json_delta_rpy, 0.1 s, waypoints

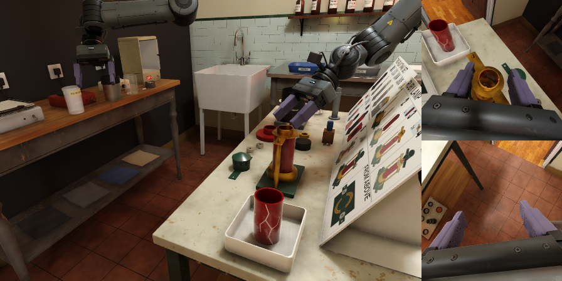R 455 -474 250, 44 37 -82, 64 -77 0, 94. L 398 145 182, 61 -51 -60, -64 -77 0, 60. Base. Camera 1062 279 415, -80 -44 -40, -46 89 -4

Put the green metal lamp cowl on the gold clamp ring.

{"right": {"position": {"x": 0.0, "y": -0.6, "z": 0.3}}, "left": {"position": {"x": -4.8, "y": -29.2, "z": 16.3}, "rotation": {"roll": -0.1, "pitch": 0.0, "yaw": 0.0}, "grip": 0.71}, "base": {"forward": 0.0, "left": -0.2, "turn_left": 0.0}}
